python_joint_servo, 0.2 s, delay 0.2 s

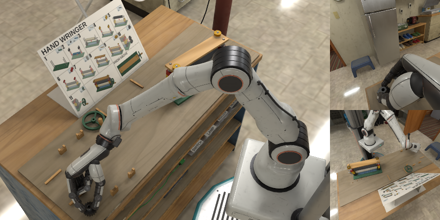R joints -11 31 104 65 56 -78, 602 343 48, -36 61 -71, 86 50 0, 5, tips 22 48 176, 22 86 178, 9 62 91, -14 59 81, -31 58 73. Torso joints 410. Camera 212 754 1172, 20 -59 -78, -94 -33 1
arm.servo_j([-0.199, 0.544, 1.811, 1.142, 0.971, -1.367])
arm.gripper.move(0.005)
arm.move_thumb(0.022, 0.048, 0.176)
arm.move_index(0.022, 0.086, 0.178)
arm.move_middle(0.009, 0.062, 0.091)
arm.move_ring(-0.014, 0.059, 0.081)
arm.move_little(-0.031, 0.058, 0.073)
torso.move(0.410)

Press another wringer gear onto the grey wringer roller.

arm.servo_j([-0.136, 0.377, 1.980, 1.067, 1.031, -1.260])
arm.gripper.move(0.000)
arm.move_thumb(0.023, 0.060, 0.173)
arm.move_index(0.024, 0.073, 0.174)
arm.move_middle(0.009, 0.063, 0.089)
arm.move_ring(-0.014, 0.061, 0.079)
arm.move_little(-0.031, 0.059, 0.072)
